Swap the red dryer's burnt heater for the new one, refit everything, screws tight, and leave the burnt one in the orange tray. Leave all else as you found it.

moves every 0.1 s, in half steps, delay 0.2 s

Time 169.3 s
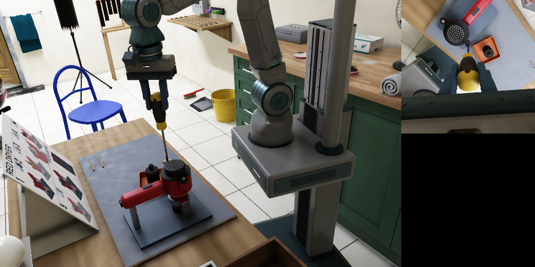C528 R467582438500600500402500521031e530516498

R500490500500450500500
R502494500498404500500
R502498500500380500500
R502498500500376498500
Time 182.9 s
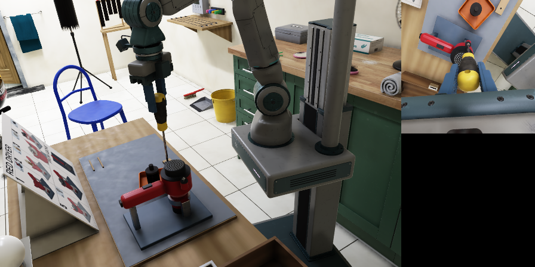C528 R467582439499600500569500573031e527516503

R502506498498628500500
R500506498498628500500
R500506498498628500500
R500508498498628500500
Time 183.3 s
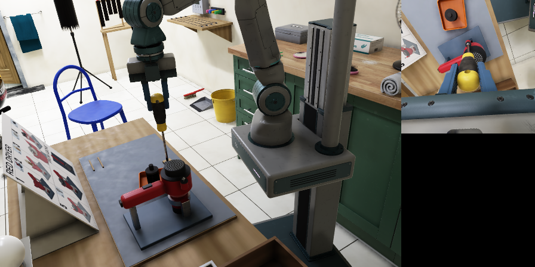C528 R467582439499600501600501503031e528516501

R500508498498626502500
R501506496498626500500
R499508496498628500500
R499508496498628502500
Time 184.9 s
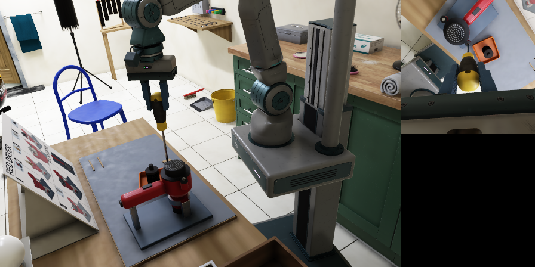C528 R467582439500600500402500520031e531516497

hold
R500498500
R498490500498492500500
R500490500498450500500
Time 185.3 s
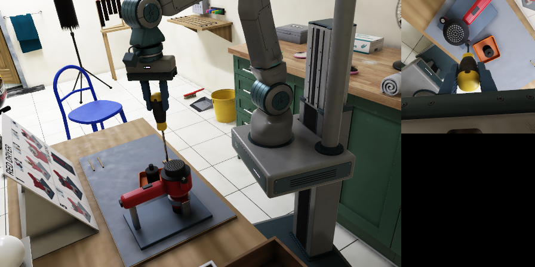C528 R467582438500600501402500521031e531516497

R500494500498404500500
R502498500500380500500e494500509
R500498500500376500500
R500500502500376498500
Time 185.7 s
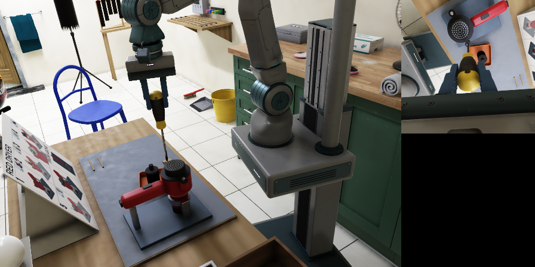C528 R467581438500600500406500465031e531516498

R502500500500374498500
R502500500500374500500
R500498502500374500500
R500498502500374500500
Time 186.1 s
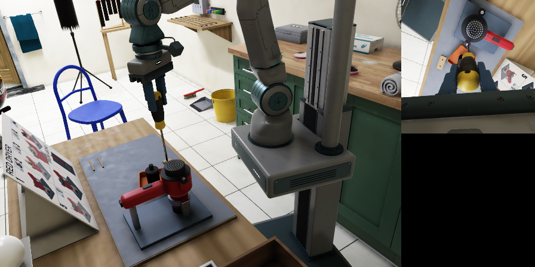C528 R467581438500600500458500409031e530516499

R500500500500374498500
R502500500500376500500
R500500500500376500500
R500498502500374500500
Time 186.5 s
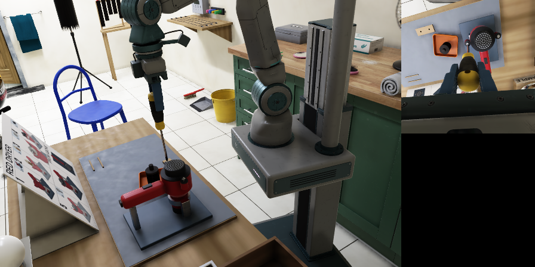C528 R467581439500600500554499416031e530516500

R500500502502374500500
R500500502500374500500
R500500500500374500500
R498498502500374500500e490502510
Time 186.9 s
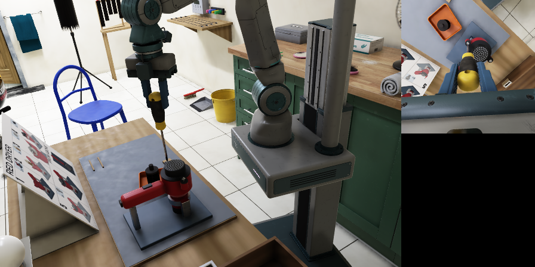C528 R467581439500600500600500490031e529516501

R500498502500374500500
R500500502500376498500
R500500498500376498500
R498500498500374500500
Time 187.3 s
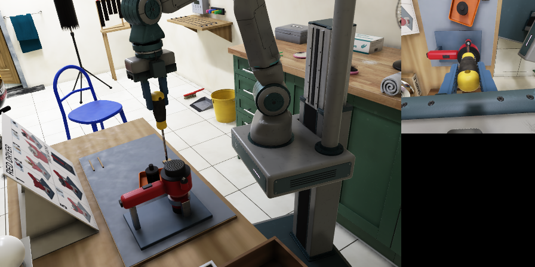C528 R467581439500600500570500572031e527517502

R500500500500382500500
R500508502500424500500
R500516502500478500500
R500512500500544500500
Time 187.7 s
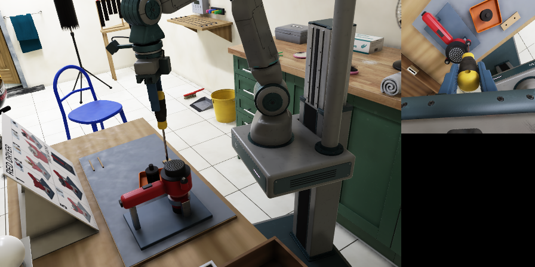C528 R467581439500600500500500600031e525517504

R502508500500596500500
R500508498500622500500
R502506500498626500500
R502506498498628500500
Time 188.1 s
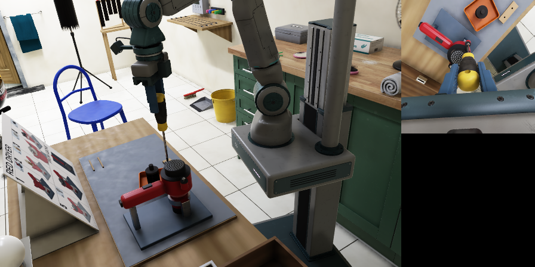C528 R467582439500600501541500591031e526517503

R502506498498628500500
R500506498500628500500
R500506498498628500500
R500506498498628500500
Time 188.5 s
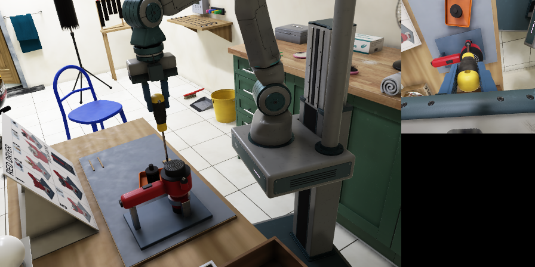C528 R467582439500600501597500525031e528516501

R501506496498628500500
R501506496498628500500
R500506498498628502500
R500506498498628502500
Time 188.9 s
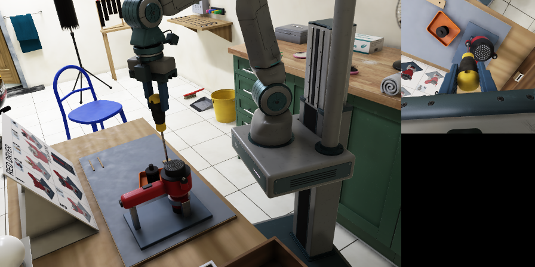C528 R467582439500600501572500431031e529516500

R498506498498628500500
R496506497498626500500
R498506498498626502500
R500506498500628502500
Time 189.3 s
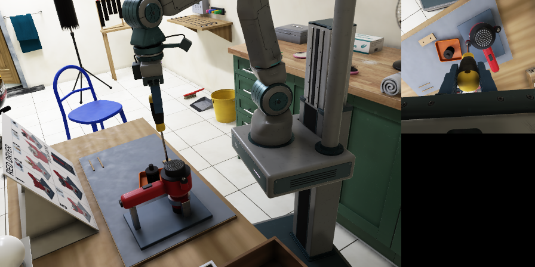C528 R467582439500600500502500400031e530516499

R498506498498628502500
R498506500498628502500
R498506500498628502500
R498506500500628502500
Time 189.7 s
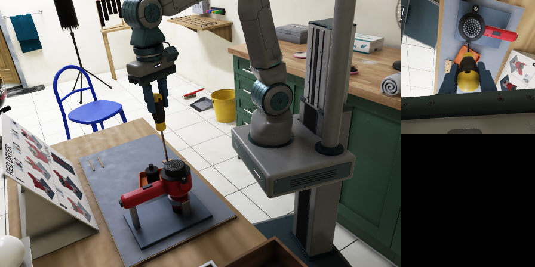C528 R467582439500600500424500435031e531516498

R498506500500620500500
R498506500498578500500
R500506500500532500500
hold
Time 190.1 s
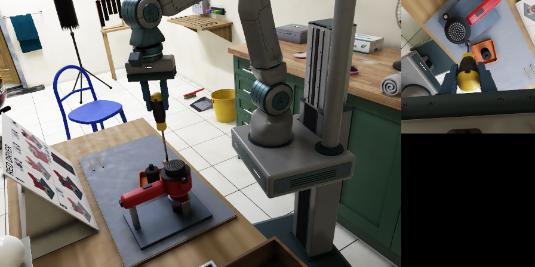C528 R467582439500600500401500515031e531516497

R500506500500502500500
hold
R500498500
R498490500500492500500
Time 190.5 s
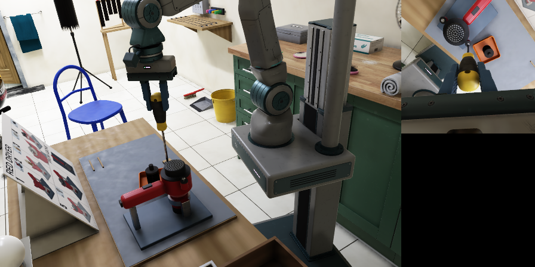C528 R467582439500600500402500520031e531516497

R500490500500452500500
R500494500500406500500e494500509
R500498500500380500500
R500498500500376498500
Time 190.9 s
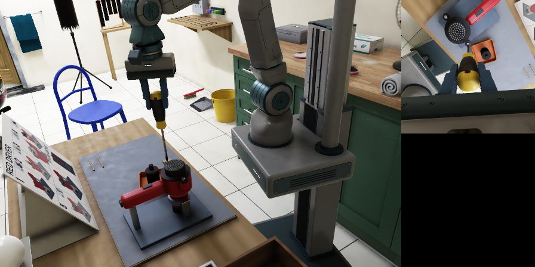C528 R467581438500600500401500487031e531516498

R502498498500374498500
R502500498500374498500
R500500502500374498500
R500500502500374498500
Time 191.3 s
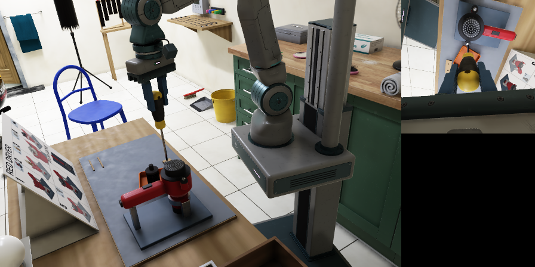C528 R467581438500600500439500421031e530516499

R500500500500376500500
R502500500500376500500
R502498502500374500500
R500498502500374498500
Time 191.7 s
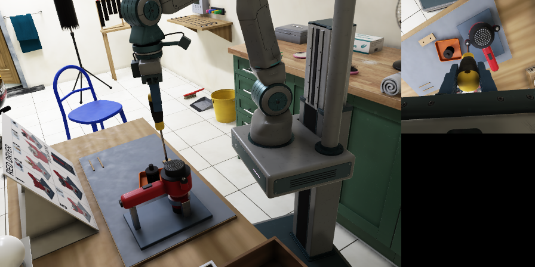C528 R467581438500600500523500403031e530516499

R500500502500374498500
R500500500500374498500
R500498500500374500500
R500498500500374500500
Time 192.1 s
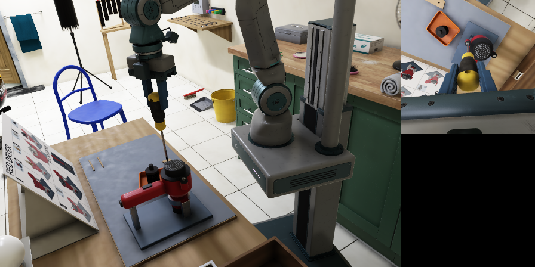C528 R467581439501600500595499469031e529516500

R500500502500376500500e492500511
R500500502500376500500
R498500502500374500500
R498500500500374500500
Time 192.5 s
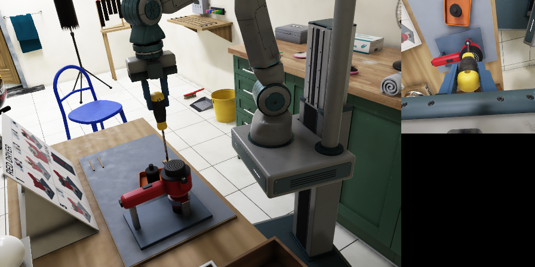C528 R467581439500600500589500545031e528516501

R498500500500374500500
R500500500500382498500
R500500500500424498500
R500498500500470500500
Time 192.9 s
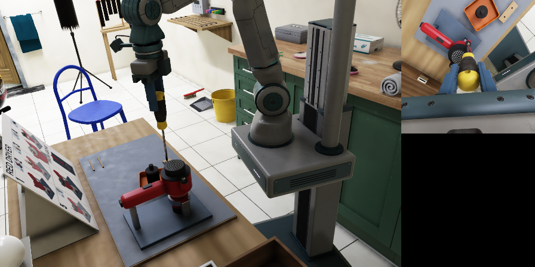C528 R467581439500600500511500599031e526517503

hold
hold
R500510500500508500500
R502516502500518500500
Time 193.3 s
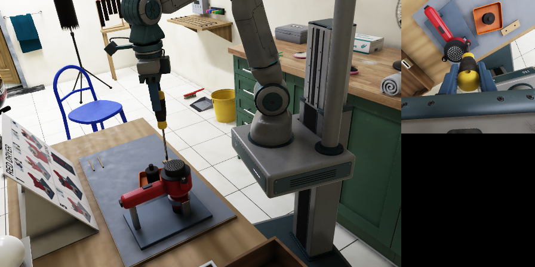C528 R467581439500600500498500600031e526517503

R502514502500534500500
R502508502500554500500
R500508500500580498500
R500506500500604500500
